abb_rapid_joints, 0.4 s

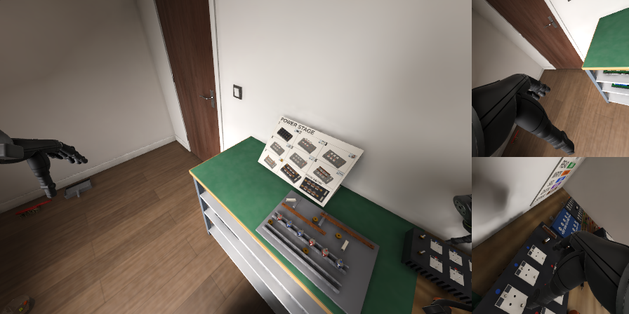R joints 0 83 -25 51 63 -79 116, 216 -775 103, 0 0 -100, -81 -59 0, 59, tips 14 -9 104, 13 89 104, 5 37 62, -8 34 55, -18 32 50. L joints 156 84 -129 127 86 -80 42, 425 330 404, 0 0 -100, -100 0 0, 81, tips 13 10 103, 18 -89 104, 3 -90 105, -11 -90 102, -24 -88 86. Torso joints 835. Base. Camera 136 -12 662, 75 -10 -65, -13 -99 0
T_ROB_R: MoveAbsJ [0.5,82.5,-24.8,50.8,63.3,-79.4,115.6], vmax, fine, tool0;
T_ROB_R: g_MoveTo 58.6;
T_ROB_R: Set_thumb [13.8,-8.6,103.7];
T_ROB_R: Set_index [12.6,88.7,103.9];
T_ROB_R: Set_middle [5.5,36.5,61.9];
T_ROB_R: Set_ring [-8.0,33.8,55.3];
T_ROB_R: Set_little [-17.5,32.4,50.2];
T_ROB_L: MoveAbsJ [155.7,84.3,-129.3,126.8,85.8,-79.9,41.9], vmax, fine, tool0;
T_ROB_L: g_MoveTo 80.6;
T_ROB_L: Set_thumb [12.6,10.4,103.3];
T_ROB_L: Set_index [17.7,-89.0,104.3];
T_ROB_L: Set_middle [3.3,-89.5,105.3];
T_ROB_L: Set_ring [-10.5,-90.1,102.1];
T_ROB_L: Set_little [-23.7,-87.9,85.7];
Set_torso [835.2];
Set_base [0.0,0.0,0.0];

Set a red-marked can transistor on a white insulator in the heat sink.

T_ROB_R: MoveAbsJ [0.5,82.4,-24.8,50.2,63.4,-79.1,115.2], vmax, fine, tool0;
T_ROB_R: g_MoveTo 60.0;
T_ROB_R: Set_thumb [12.7,-10.8,103.3];
T_ROB_R: Set_index [12.5,88.6,103.8];
T_ROB_R: Set_middle [5.5,36.5,62.0];
T_ROB_R: Set_ring [-8.0,33.9,54.8];
T_ROB_R: Set_little [-17.3,32.5,50.3];
T_ROB_L: MoveAbsJ [155.9,84.4,-129.1,127.3,85.8,-80.2,42.3], vmax, fine, tool0;
Set_base [-3.9,-3.9,-0.6];
